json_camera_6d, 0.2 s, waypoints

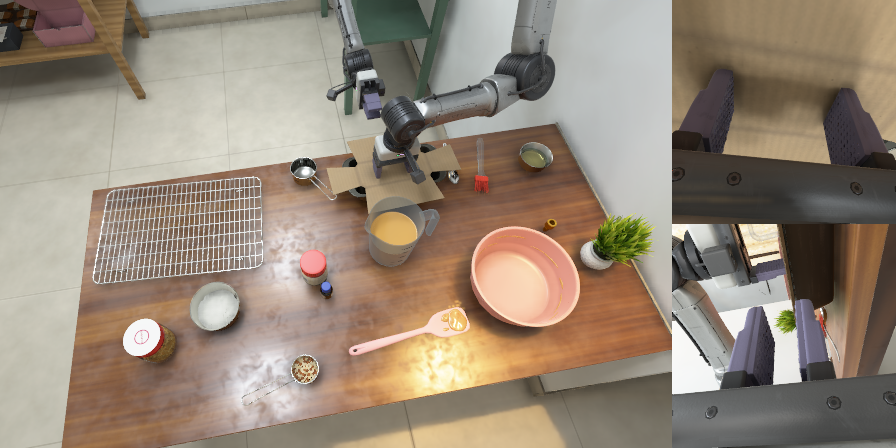R 103 -309 1083, 21 89 -41, 0 42 91, 20. L 142 -143 995, 1 45 89, -98 19 -9, 70. Base. Camera 896, -1 -45 -89
{"right": {"position": [0.103, -0.309, 1.083], "rotation": [-0.978, 0.189, -0.086, 0.000, 0.416, 0.909], "gripper": 0.020}, "left": {"position": [0.142, -0.143, 0.995], "rotation": [0.214, 0.871, -0.443, -0.977, 0.193, -0.092], "gripper": 0.070}, "base": [0.000, 0.000, 0.000]}

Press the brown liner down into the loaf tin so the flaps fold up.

{"right": {"position": [0.103, -0.309, 1.083], "rotation": [-0.978, 0.188, -0.086, 0.000, 0.417, 0.909], "gripper": 0.020}, "left": {"position": [0.141, -0.136, 1.011], "rotation": [0.213, 0.870, -0.444, -0.977, 0.192, -0.092], "gripper": 0.070}, "base": [0.000, 0.000, 0.000]}
